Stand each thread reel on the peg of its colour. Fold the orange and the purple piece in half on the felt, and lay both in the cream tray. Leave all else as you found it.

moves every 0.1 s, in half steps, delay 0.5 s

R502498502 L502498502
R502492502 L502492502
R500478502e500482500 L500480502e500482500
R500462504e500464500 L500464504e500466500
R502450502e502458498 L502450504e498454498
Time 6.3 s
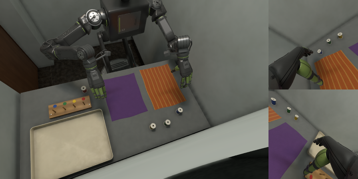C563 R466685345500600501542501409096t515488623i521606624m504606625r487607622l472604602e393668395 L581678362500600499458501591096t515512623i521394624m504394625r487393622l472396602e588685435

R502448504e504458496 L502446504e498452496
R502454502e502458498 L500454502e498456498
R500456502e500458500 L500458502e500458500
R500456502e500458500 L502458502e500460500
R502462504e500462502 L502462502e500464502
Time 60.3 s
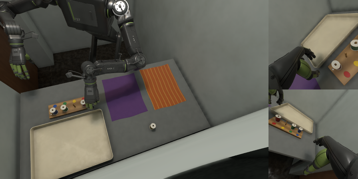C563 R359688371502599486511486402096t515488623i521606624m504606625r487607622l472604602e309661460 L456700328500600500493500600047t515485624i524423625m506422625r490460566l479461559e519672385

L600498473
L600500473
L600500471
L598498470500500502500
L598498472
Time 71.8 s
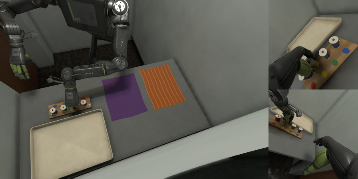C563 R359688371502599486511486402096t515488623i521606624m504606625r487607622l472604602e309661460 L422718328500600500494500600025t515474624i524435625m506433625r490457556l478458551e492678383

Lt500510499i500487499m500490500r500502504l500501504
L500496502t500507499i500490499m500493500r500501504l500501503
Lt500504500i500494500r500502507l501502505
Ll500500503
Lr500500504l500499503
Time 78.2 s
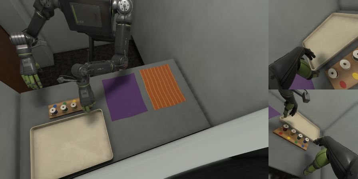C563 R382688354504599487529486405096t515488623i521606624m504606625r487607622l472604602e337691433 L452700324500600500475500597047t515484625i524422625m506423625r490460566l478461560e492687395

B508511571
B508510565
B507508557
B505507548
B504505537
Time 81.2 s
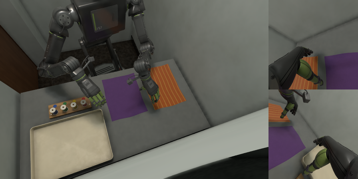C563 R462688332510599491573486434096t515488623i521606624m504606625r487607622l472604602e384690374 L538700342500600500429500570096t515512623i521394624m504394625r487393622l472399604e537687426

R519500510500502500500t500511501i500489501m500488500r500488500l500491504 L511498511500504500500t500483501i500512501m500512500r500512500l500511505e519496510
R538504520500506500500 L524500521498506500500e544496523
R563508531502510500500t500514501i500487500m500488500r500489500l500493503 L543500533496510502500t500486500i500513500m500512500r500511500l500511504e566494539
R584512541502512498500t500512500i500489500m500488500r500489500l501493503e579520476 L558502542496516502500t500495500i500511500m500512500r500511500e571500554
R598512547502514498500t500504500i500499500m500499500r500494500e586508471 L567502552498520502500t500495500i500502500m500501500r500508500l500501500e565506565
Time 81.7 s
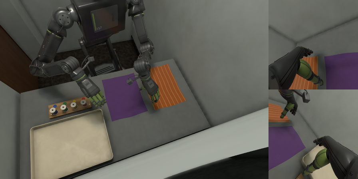C563 R462688332510599491573486433096t515488623i521606624m504606625r487607622l472604602e377683372 L537700342500600500429500570096t515512623i521394624m504394625r487393622l472399604e537687426

R599514549504516498500t500508500i500496500m500497500r500493500l500493502e588494467 L570504556498520502500t500490500i500503500m500501500r500507500l500501500
R600514547504516498500t500501500i500499500l500495501e588482465 L572500556496520502500t500498500m500501500
R599516549502514498500t500505500i500496500m500496500e592474466 L572502556496522502500t500496500i500504500m500504500
R599516549502514498500t500501500i500497500m500496500e596468470 L572502556496522502500t500502500m500504500
R597516549504514498500t500503500i500498500m500499500e601462479 L572502556496522502500t500498500m499500500
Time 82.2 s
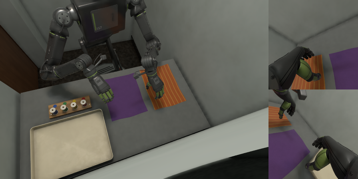C563 R478691339510599491568487428068t515505625i521588625m504589625r488589622l472593608e390687368 L547701350500600498437501577068t515495624i521412625m504411625r488410622l472412609e549687434

R599516549504514498500t500499500i500500499e604458485 L572502556496520502500t500502500m500503500
R597516549504516500500t500499500i500499500m500498500e607454494 L572504556496520502500
R596516547504516498500t500499500m500498500e606450501 L572504556496522502500
R598516547504514498500e605446511 L570508556496522502500
R594522546502514498500e604448523 L563522549496518502500
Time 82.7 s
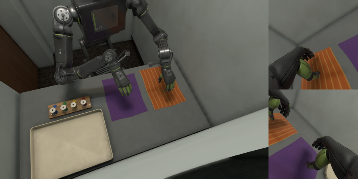C563 R502695351510599493557488419062t515510625i521586625m504587625r488585622l473587609e415682360 L565702363498600495451503587060t515489624i521415625m504413625r488415622l473413609e563688455

R590530544502514498500e599450533 L554538542496514502500
R571550536502510498500e577460532 L535554530498508500500
R550566525502506498500e553484532 L520562518
R525578513 L505568509
R508582505 L498566504
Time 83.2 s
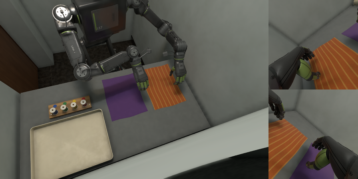C563 R532701364509599495544491410060t515509625i521584625m504585625r488585622l473587609e444669359 L587704379496600492472507596060t515490624i521415625m504416625r488415622l473413609e572684476

R500566504 L496548502
R498544502 L498530502
R498522502 L498514502
R498508502 L496510502
Lt499500500
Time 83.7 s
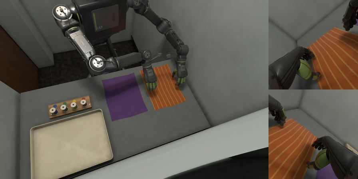C563 R547715371509599495537492407060t515509625i521584625m504585625r488585622l473587609e462663368 L595719385495599490477508597060t515490624i521415625m504416625r488415622l473413609e571685485

L498510502
Lt499500501
hold
R498500500 L496512504
R492504497 L489518507
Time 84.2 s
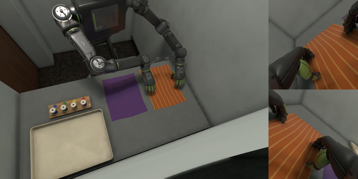C563 R547727372509599495537492407060t515509625i521584625m504585625r488585622l473587609e462668370 L594726385495599491476508597060t515491624i521415625m504416625r488415622l473413609e569687485

R488510497 L483520510
R488510497 L485516510
R492508497t497500500 L489512507
R494506497t496499500 L493510505t504506500
Rt495499500 L494508503t505507500
Rt495499500 Lt505508500
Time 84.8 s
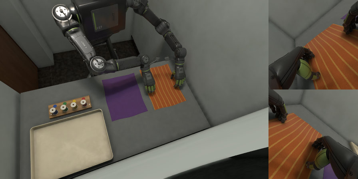C563 R547727371510599495537492407060t517509625i521584625m504585625r488585622l473587609e462668370 L594726385495599491476508597059t513489624i521415625m504416625r488415622l473413609e569687484

Rt494499500 Lt506509501
Lt506509501
R492504497t493499500 Lt507510501
Lt507511500
R495504491t492498499 L494506499t507512500
R498504486 L495506493t507512500
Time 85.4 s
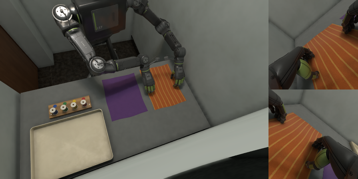C563 R546727371510599496537493407059t518510625i521584625m504585625r488585622l473587609e461668370 L593726386496599491477508597056t512486624i521415625m504416625r488415622l473413609e569688486

R498504478t492500499 L498504486500500502500t507511500
R501502474t492502499 L500504480
R501502468t493505500 L501504474t506505500
R504502466t495507500 L501502472t505499500
R504502466t496508500 L503500472t503493500
R503502468t498510500 L505500472t501490500
R503500474t499511500 L505500476t499489500
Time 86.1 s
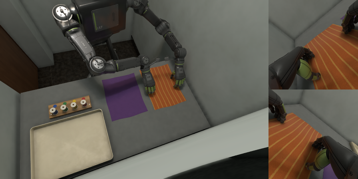C563 R547727369509599496537493407065t516504624i521584625m504585625r488585622l473587609e461668369 L594726384495599491477508597064t515494625i521415625m504416625r488415622l473413609e569688484

R502500480t500512501 L502500484t497489500
R500500486t501510500 L501500492t496489500
Rt502509500 Lt495488500
Lt495488500
Rt502505500 L498500498t495489500
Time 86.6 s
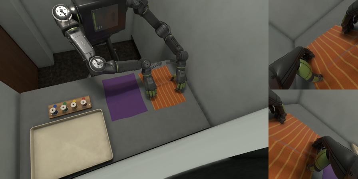C563 R549727362509600496537493407066t511503624i521584625m504585625r488585622l473587609e462666369 L595726377494599491477507597070t521500624i521415625m504416625r488415622l473413609e569688476

Lt495489500
Rt502506500i500495500m500495500r500495500l500495500 Lt496494500i500504500m500504500r500504500l500504500
R498500502t502503500 L500500502t498493500i500502500m500501500r500506500l500506500
R498500504t502505500i500495500m500495500r500495500l500495500 L500500504t498499500i500504500m500504500r500504500l500503500
R497502506t502501500i500499500m500499500r500494500l500495500 L497500506t498497500i500501500m500501500r500505500l500504500
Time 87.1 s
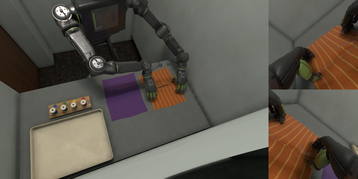C563 R549727360509599496537493407057t512512624i521584625m504585625r488585622l473587609e462666369 L596726375494599491477507597063t518494624i521415625m504416625r488415622l473413609e569688474

R495502508t502505500i500498500m500499500r500494500l500495500 L497500508t498492500i500503500m500502500
R495502508t502504500i500495500m500495500l500496500 L497500510t498494500i500505500m500505500r500504500l500503500
R497502508t502504501r500495500l500495500 L497500508t498490500r500505500l500503500
R497502508t501503501i500495500m500495500 L497502508t498495500i500505500m500505500l500503500
R497502508t502504500i500495500m500495500r500495500l500495500 L497502508t498490500i500505500m500505500r500505500l500503500
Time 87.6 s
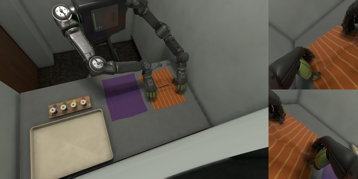C563 R549727360509599496537492407051t513514624i521579625m504580626r488580622l473581609e462666369 L596726375494599491477507597058t517491624i521418625m504418625r488420622l473419610e569688474

R497504508t502504500i500495500m500495500 L497502508t498495500i500505500m500505500r500504500l500504500
R497504508t502504500i500495500m500495500r500495500l500495500 L497502508t498490500i500505500m500505500r500505500
R497504508t502504500i500495500m500495500l500496500 L497504508t498495500i500505500m500505500l500504500
R495504508t502504500i500495500m500495500r500495500l500495500 L497504508t499495500i500505500m500505500r500505500l500504500
R495504508i500495500m500494500 L497504506t498494500i500505500m500505500l500504500
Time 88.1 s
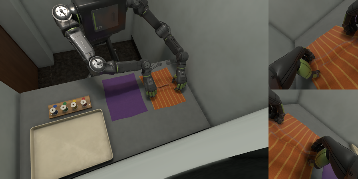C563 R548727362509599495537492407039t513520624i521574625m504574625r488572622l473574609e461666369 L595726377495599491477508597045t517484624i521424625m504424625r488426622l472423610e569688476

R497504508t502503501 L497504506t498494500i500505500m500505500r500504500l500505500
Rt502502501 L495504508t498494500i500504500l500505500
R497504506t502500501r500498500l500498500 L495504508t498496499i500501500m500501500r500506500l500507500
Rt503503499i500496499m500497499r500492500l500492500 Lt499492498i500503499m500502499r500506500l500507500
Rt503507498i500493499m500496499 L500504502t500489497i500506499m500503499
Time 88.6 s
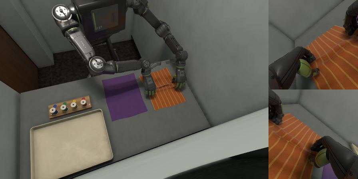C563 R548727363509599495537492407024t513527624i521566626m504566626r488565622l472567609e461666369 L595726379495599491477508597030t517477625i521432625m504432625r488433622l472429610e569688478

Lt500487497i500506499m500504499
Rt503504499i500497499l500498500 Lt500489497i500504499
Rt502502500r500498500l500498500 Li500502499r500502500l500502500
Rt502500500i500501500 Lt500499500
Rt502500501i500502501 Lt499502501i500499500
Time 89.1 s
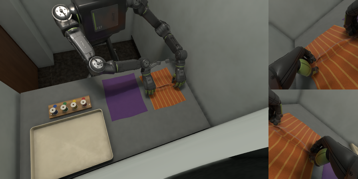C563 R547727364509599495537492407016t513531624i521561625m504562625r488561622l472563609e461666369 L594726380495599491477508597020t516472624i521437625m504437625r488440622l472438610e569688479

R498500500t502504499i500499500m500499500 Lt500498500i500501500m500502500
Rt502508498i500496499m500498499 L498498502t500497499i500502500
R500498500t502508498m500497500r500499500l500499500 Lt500496499m500502500r500501500l501501500
Rm500498500 L498496504t500496499i500503500m500503500r500502500
R498494502t501504499i500497499m500498500 Ll500502500
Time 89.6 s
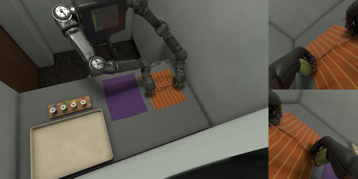C563 R548728364509599495537492407009t514534623i521557624m504558625r488554622l472556609e461667369 L595726380495599490477508597004t516461622i521443624m504440624r488444622l472442610e569688480

Rt501505499m500498499r500499500l500499500 L498494502t500496499i500503499m500503499
R496490500 L498490502t500496499i500503499m500503499r500502500l500502500
R498486500r500498500l500499500 L498486502i500503499
R498480500i500496499 L498478500t500496499
R498474502m500498500 L496472500i500504499m500502500
R496468502l501499500 L498468500l500501500
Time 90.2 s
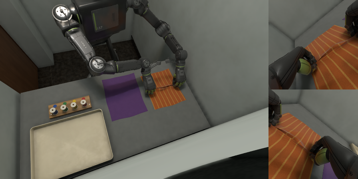C563 R548727364509599495537492407002t515539622i521554624m504556625r488553622l472555609e461666369 L595726380495599490477508597001t516459622i521444625m504442625r488446622l473443610e569688480

R496466502t501505499i499496499m500497500 L498466500t500495499r500501500
R498476500t501506498m500497499 L496474500i499505498m500502499
Ri499495499r500499500l500499500 Ll500501500
R498496500t501507498m500497499 Lt500494498m500503499r500501500
Rl500499500
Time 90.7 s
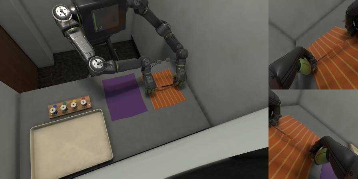C563 R548724364509599495537492407001t515539623i521554624m504556624r488551622l472554609e461664368 L594722380495599491477508597000t516459622i521444625m504444625r488448622l473445610e570687480

Ri500495498r500499500l500499500
Rt501508498i500494498m500497499l500498500 Ll500501500
R496498500r500499500
L496496500
R496498500t501508497r500499500
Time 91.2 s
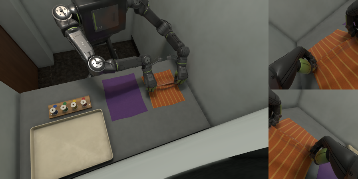C563 R548719364509599495537492407000t515539623i521554625m504554625r488550622l473552609e461662367 L594718380495599491477508597000t516458623i520445625m504446624r488449622l472447610e571686480

Ri499493498
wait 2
Rt501509497m501497499r500499500
Le485518488
Rl500499500 Le470534479
Le467536474
Le469532474
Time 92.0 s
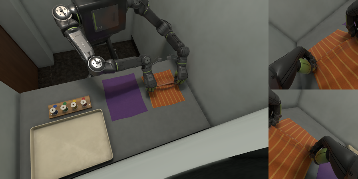C563 R548719364509599495537492407000t516538623i521553625m504553625r488548622l472550609e461662366 L594718380495599491477508597000t516458623i520445625m504447624r488449622l472448610e571686480

hold
hold
Le497502494
hold
L496498500
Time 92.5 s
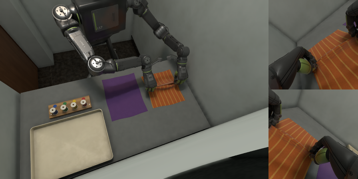C563 R548719364509599495537492407000t516538623i521553625m505553625r488548622l472549609e461662366 L594717380494599490477508597000t516458623i520445625m504447624r488449622l472448610e566691476

hold
R496488504498500500500 L496486504498500500500
R493472509494502497500 L493470509494500497500
R490448517489502495500 L492448517490500497500
R489428525485500494500e503478494 L491428525486500497500
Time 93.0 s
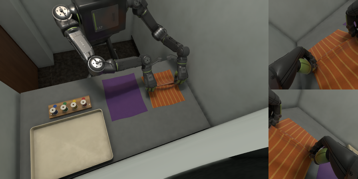C563 R548719364509599495537492407000t516538623i521553625m505553625r488548622l472549609e461662366 L594718380495599491477508597000t516458623i520445625m504447624r488449622l472448610e563694474

R487416531485500492500 L489416529482500496500
R487412531483500492500 L489412529480500496500
R487412529483500494500 L489412529480500496500
R489418529483500494500e518438500 L489416527482500496500
R491432525485500494500 L491430523486500497500
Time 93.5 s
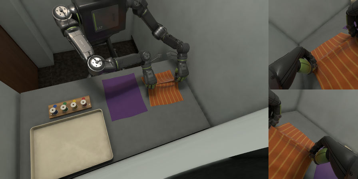C563 R547711367512599489536486408000t516538623i521553625m505553625r488548622l472549609e461660365 L593710382496599485477514596000t516458623i520445625m504447624r488449622l472448610e563694477

R492450519490500497500 L494448517490500497500
R493472509496500498500 L495470510494500497500
hold
hold
hold
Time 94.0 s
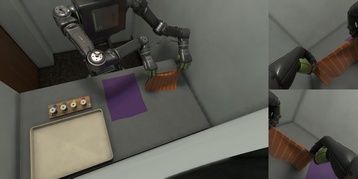C563 R544688374518595473535468412000t516538623i521553626m505553625r488548622l472549609e464648364 L591687389501595468478531592000t516458623i520445625m504447624r488449622l472448610e565692485

hold
hold
hold
hold
R498500500 L498500500
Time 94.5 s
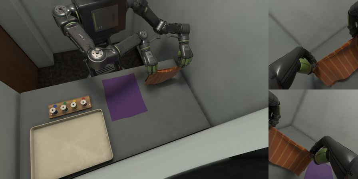C563 R544683375520593470534465413000t516538623i521553626m505553625r488548622l472549609e465644365 L590682391502594465478535591000t516458623i520445625m504447624r488449622l472448610e566691487

R499512494 L501512494
R502528486 L502528484
R507546471 L505544470502500502500
R511554457500500500500 L510554459e483518470
R514556449502500502500 L514554449
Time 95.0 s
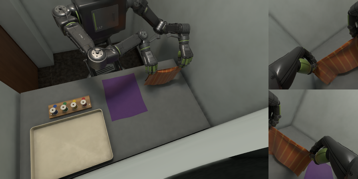C563 R544684375520594471534465413000t516538623i521553626m505553625r488548622l472549609e465644365 L590682391502594465478535591000t516458623i520445625m504447624r488449622l472448610e566691487

R516550443 L516552443
R516548441502498500500 L516548441502500498500
R517548439 L517548439
R517546439502500500500 L517546439502498500500
R519548440e503528510 L516546441
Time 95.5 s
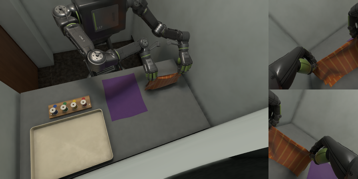C563 R546695368519594471534466413000t516538623i521553626m505553625r488548622l472549609e464648364 L593693383501594466478534592000t516458623i520445625m504447624r488449622l472448610e564693483

R519548440e506532515 L517546439500500500500
R519548440502500500500 L517548439
R519546440 L516546441500500500500
R516544443 L514544445502498500500
R513534455500498500500 L511534455
